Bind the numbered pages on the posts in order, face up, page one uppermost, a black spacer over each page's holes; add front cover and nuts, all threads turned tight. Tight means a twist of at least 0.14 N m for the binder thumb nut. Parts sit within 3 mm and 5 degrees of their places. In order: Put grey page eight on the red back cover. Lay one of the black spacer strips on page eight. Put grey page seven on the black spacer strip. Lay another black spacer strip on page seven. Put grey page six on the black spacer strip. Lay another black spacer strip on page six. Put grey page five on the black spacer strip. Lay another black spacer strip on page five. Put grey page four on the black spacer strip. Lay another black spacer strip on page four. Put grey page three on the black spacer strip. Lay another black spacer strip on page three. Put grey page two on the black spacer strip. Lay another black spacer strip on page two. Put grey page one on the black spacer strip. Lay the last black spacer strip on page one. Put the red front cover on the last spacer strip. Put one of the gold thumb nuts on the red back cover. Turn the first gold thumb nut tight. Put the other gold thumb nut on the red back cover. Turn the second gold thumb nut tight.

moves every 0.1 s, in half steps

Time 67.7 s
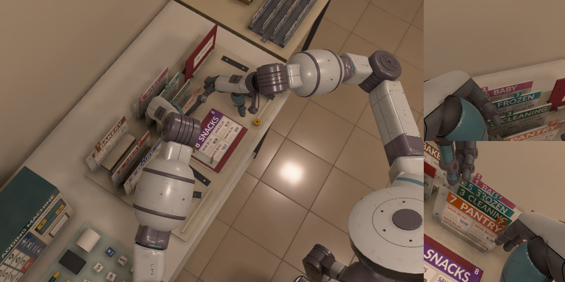C565 R538821435499600501416499554119t521488652i530628654m506628655e666800452 L496805413531589533584491446016t521460653i530424655m506424655e482792270

R525510606500496500500 L501506501
R527508611
R528512612500498500500 L500500500500502500500
R525510612500498500500e534498498
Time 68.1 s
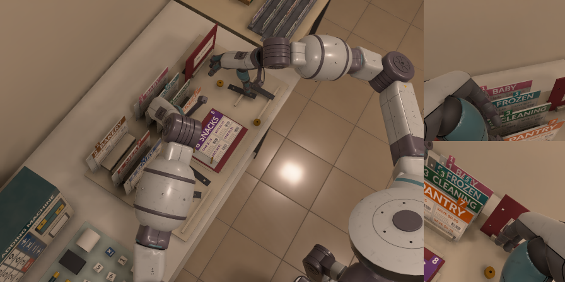C565 R543822455499600500414499552119t521488652i530628654m506628655e677800452 L496806413531589534584491446016t521460653i530424655m506424655e482793270

R525512609500498500500e528496499
R525508609500498500500e520496499
R524512602500498500500
R518520576501498501500
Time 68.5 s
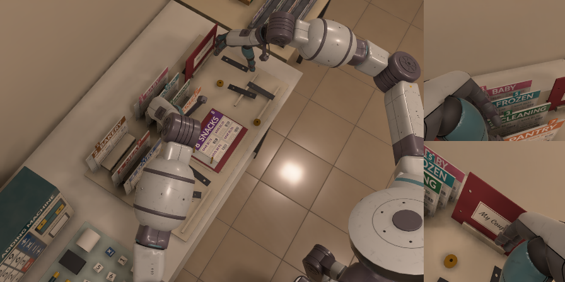C565 R549825481500600499413501550119t521488652i530628654m506628655e681799452 L496806413531589534583491445016t521460653i530424655m506424655e482793270

R512532543
R505522518
hold
R499500499501500499500 L501500499
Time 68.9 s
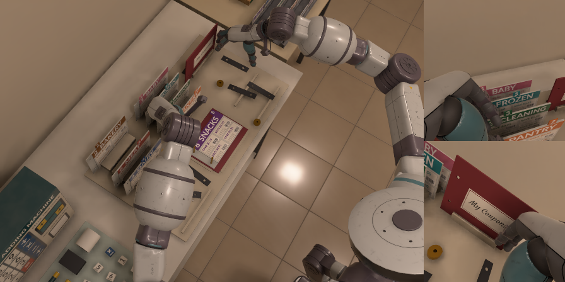C565 R551829487500600500413500549119t521488652i530628654m506628655e682801451 L496806413531589534583491445016t521460653i530424655m506424655e482793270

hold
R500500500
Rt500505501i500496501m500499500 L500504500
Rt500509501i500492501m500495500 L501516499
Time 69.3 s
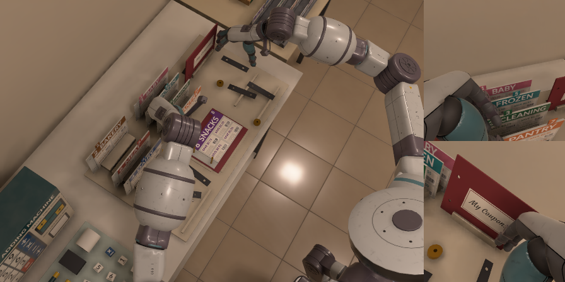C565 R551829487500600500413500549119t521488652i530628654m506628655e682801451 L496806413531589534583491445016t521460653i530424655m506424655e482793270

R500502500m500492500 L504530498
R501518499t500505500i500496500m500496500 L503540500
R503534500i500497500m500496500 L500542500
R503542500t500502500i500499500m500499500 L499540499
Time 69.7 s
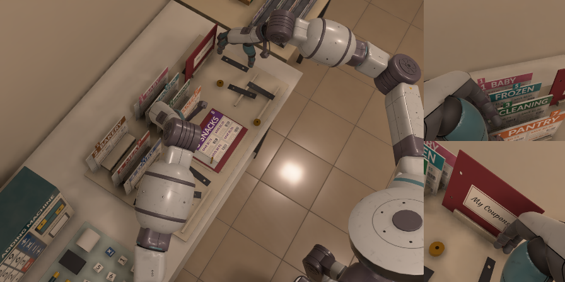C565 R551833487500600500413500549102t521498653i530619655m506621655e683802451 L497814413531589534583491445016t521460653i530424655m506424655e482797269

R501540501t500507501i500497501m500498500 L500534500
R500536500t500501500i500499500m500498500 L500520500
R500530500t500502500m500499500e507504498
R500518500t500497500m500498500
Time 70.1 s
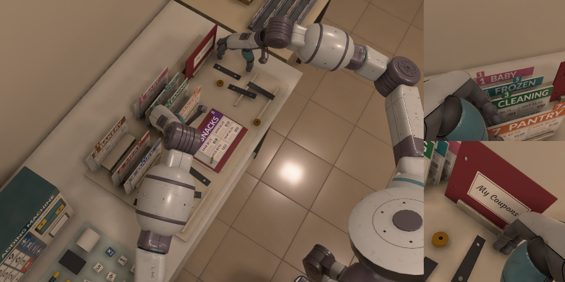C565 R551839487500600500413500549097t521501654i530617655m506619655e684805451 L497818413531589534583492445015t521460653i530424655m506425654e482800268

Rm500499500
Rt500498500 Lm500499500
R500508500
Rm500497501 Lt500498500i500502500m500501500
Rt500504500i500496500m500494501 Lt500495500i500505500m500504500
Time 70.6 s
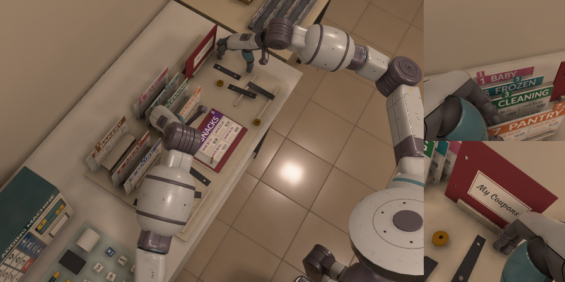C565 R551840487499600501413499549099t521499654i530617655m506619654e685804451 L497818412531589534583492446015t521460653i530424655m506425654e482800268

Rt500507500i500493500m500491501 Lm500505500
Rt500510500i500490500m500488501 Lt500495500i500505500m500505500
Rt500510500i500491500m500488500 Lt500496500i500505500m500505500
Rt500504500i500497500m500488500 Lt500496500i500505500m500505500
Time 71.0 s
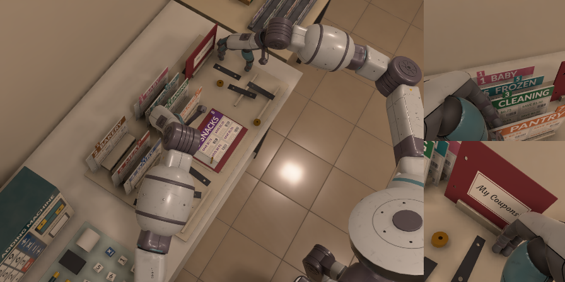C565 R551840487499600501413499549086t521505653i530608655m506615655e684804451 L497819412531589534583491446004t521455653i530430655m506430655e482800268

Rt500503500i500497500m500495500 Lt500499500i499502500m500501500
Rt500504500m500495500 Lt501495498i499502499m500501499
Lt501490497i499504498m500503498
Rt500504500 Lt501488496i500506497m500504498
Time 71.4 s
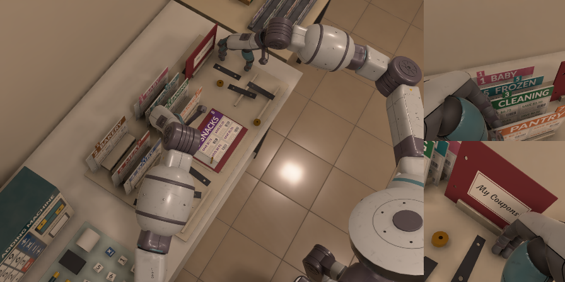C565 R551840487499600501413499549079t521508653i530606655m506610654e684804451 L497819412531589534583491445002t521453653i529432655m506431655e482800268

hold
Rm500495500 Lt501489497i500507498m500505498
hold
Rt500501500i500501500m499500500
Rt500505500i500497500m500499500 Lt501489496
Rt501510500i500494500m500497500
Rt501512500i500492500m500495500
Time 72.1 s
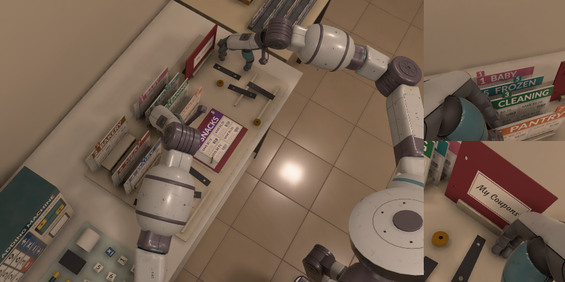C565 R551840487500600501413499549076t521511653i530605655m506609654e684804451 L497818412531589534583491445001t521453653i530433655m505431655e482800268

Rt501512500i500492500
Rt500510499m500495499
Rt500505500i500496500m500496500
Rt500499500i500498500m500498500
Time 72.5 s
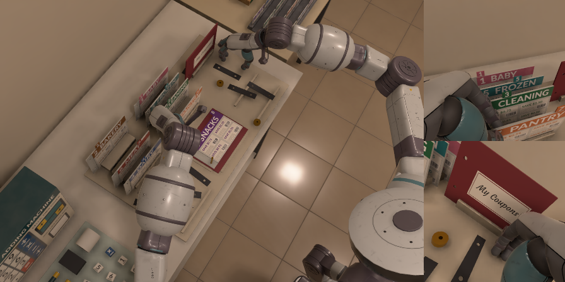C565 R551840487500600500413499549061t522521653i530602655m506603654e684804451 L497819412531589534583491445001t521453653i530433655m505431655e482800268

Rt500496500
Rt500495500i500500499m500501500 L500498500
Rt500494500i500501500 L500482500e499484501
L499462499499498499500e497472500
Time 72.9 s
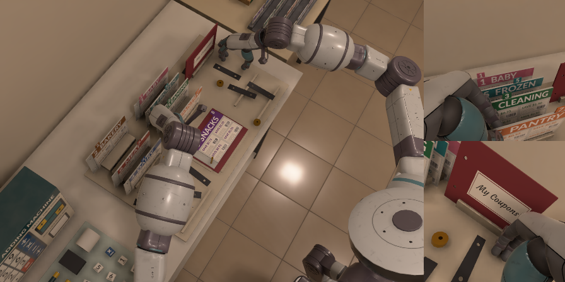C565 R551840487500600500413500549064t522518653i530602654m506603654e684804451 L497816412531589534583491446000t521453653i530433655m505431655e482799268

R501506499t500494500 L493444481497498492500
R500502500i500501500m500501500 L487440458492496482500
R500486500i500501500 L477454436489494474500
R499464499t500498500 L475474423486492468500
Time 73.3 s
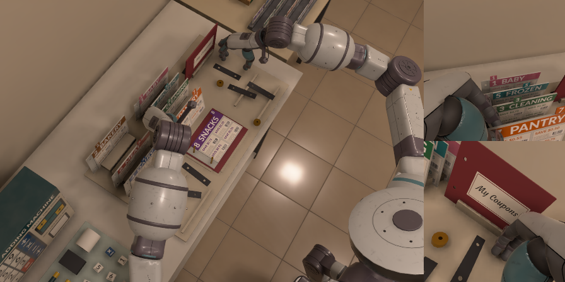C565 R551839487500600500413500549069t521514653i530603655m506603654e684804451 L495806404540586531583479449000t521452653i530432655m505432655e481793264

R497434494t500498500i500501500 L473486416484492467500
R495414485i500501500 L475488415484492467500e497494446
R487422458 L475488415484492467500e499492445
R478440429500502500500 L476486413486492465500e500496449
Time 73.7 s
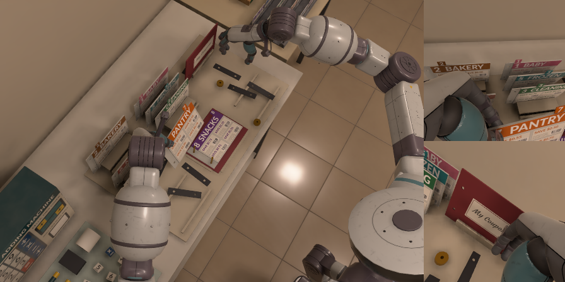C565 R550824483500600500413500550071t521512653i530604655m506604654e681800452 L490803386558577525579455458000t521452653i530432655m505432654e481792253

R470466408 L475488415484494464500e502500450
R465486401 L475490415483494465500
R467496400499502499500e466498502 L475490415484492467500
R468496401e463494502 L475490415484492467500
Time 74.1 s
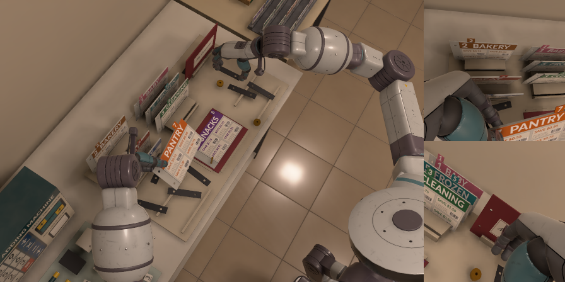C565 R543819463500600500414500551071t521512653i530604655m506604654e676798452 L485799368574563521567432468000t521452653i530432655m505432654e481792242

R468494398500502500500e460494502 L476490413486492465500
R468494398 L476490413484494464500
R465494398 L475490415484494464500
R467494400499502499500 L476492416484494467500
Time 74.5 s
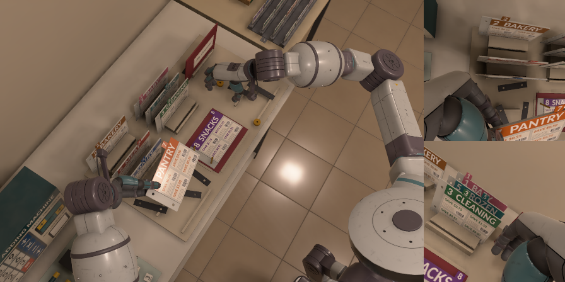C565 R535818438500600501415499552071t521512653i530604655m506604654e666798452 L480796347588542520546413481000t521452653i530432655m505432654e483793232

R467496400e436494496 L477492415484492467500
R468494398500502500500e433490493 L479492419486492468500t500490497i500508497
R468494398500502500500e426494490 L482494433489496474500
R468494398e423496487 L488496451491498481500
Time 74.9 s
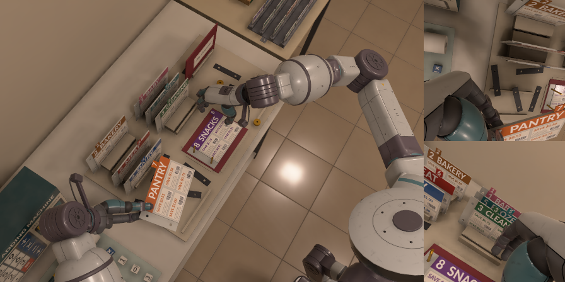C565 R528816416500600500416499554071t521512653i530604655m506604654e652797451 L477793332594526522528404492000t521453653i530433655m505432654e484794223

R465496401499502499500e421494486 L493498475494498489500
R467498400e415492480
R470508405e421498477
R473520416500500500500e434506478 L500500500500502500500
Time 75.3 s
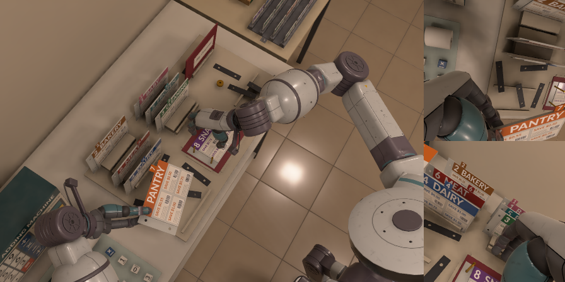C565 R521817396500600500416500555071t521512653i530604655m506604654e635796447 L476793330595523522525403494000t521453653i530433655m505432654e485794222

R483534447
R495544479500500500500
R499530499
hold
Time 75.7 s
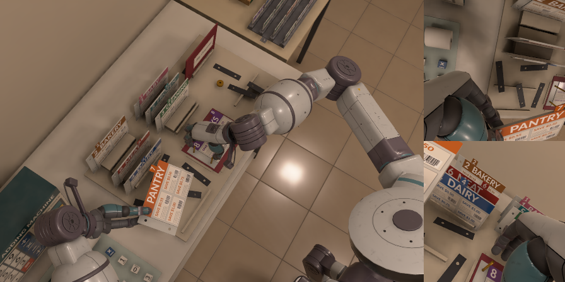C565 R519824391500600500416500555071t521512653i530604655m506604654e630800445 L476793330595523521525403494000t521453653i530433655m505432654e485794222

R500500500
hold
R502500504t500499500i500501500m500502500
R507492522t500495500i500505500m500505500
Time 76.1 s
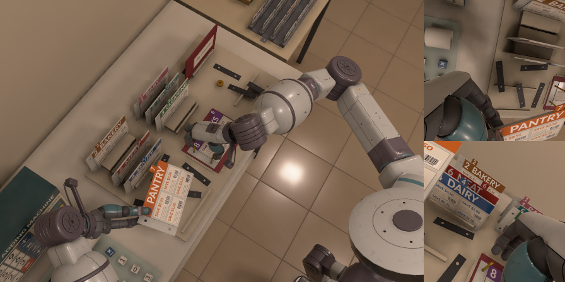C565 R519824391500600500416500555072t521512653i530604655m506604654e630800445 L476793330595523522525403493000t521453653i530433655m505432654e485794222

R512486543t500492500i500508500m500508500
R519490571t500490500i500510500m500510500
R526498594500498500500t500490500i500509500m500509500e575498522
R529504605t500494500e583498521
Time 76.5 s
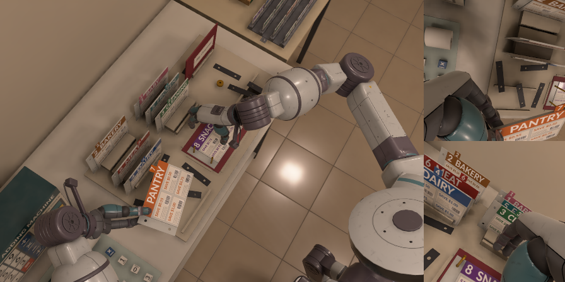C565 R523822405500600500416500554093t521501653i530615655m506615654e641799448 L476793330595523522525403493000t521453653i530433655m505432654e485794222

R528506606500498500500e579502517
R528506606500498500500e574504513
R528506606500496500500e570504509
R528504606e564500507
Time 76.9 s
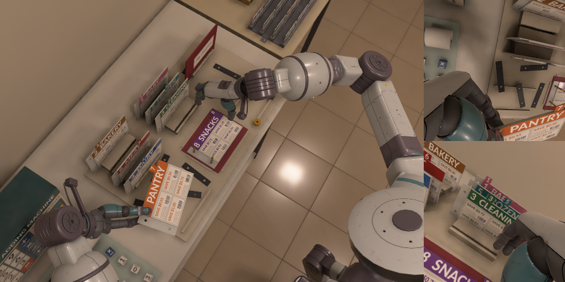C565 R530823428501600500415500552099t521498653i530617655m506617654e657800451 L476793330595523522525403493000t521453653i530433655m505432654e485794222

R529504605499498501500e563500505
R529506605e554500503
R528506606501498501500e550500502
R526506605501498501500e543500501
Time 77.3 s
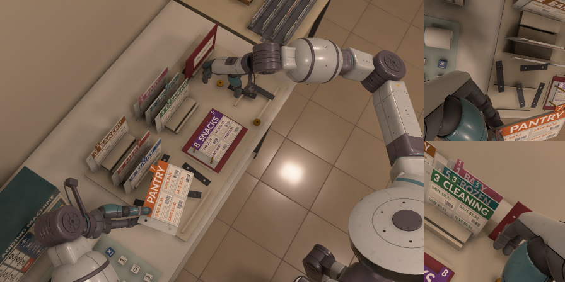C565 R536824451500600500414500551099t521498653i530617655m506617654e669799452 L476793330595523522525403493000t521453653i530433655m505432654e485794222

R529504605500498500500e538500500
R528504603500498500500e533496500
R526506596501498501500
R520520570 Lt499489497m501505498
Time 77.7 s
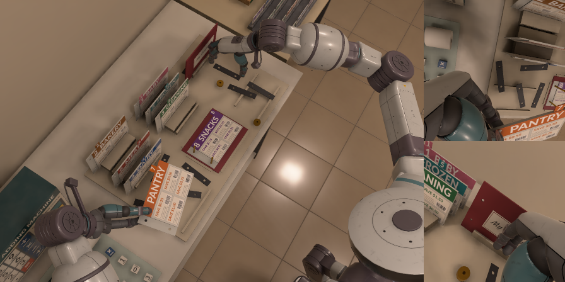C565 R543826475500600500413500549099t521498653i530617655m506617654e675799452 L476793330595523522525403494000t521453653i530433655m505432654e485794222

R512526540
R504522517
hold
hold
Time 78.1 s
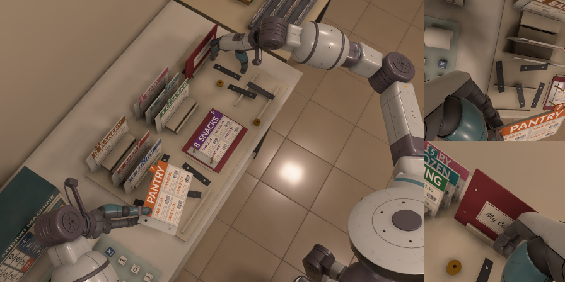C565 R544829478500600500413500549099t521498653i530617655m506617654e677801452 L476793330595523522525403493000t521453653i530433655m506432655e485794222

hold
R500516500
R500534500
R499542499
